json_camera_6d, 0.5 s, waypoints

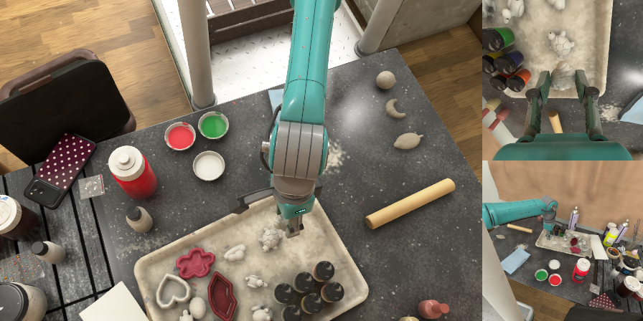R 86 109 764, 3 53 85, -32 -80 51, 38. Camera 1272, 2 -37 -93
{"arm": {"position": [0.086, 0.109, 0.764], "rotation": [-0.947, 0.288, -0.142, -0.319, -0.798, 0.511], "gripper": 0.038}}

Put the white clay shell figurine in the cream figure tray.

{"arm": {"position": [0.111, 0.122, 0.811], "rotation": [-0.918, 0.361, -0.163, -0.392, -0.770, 0.503], "gripper": 0.033}}
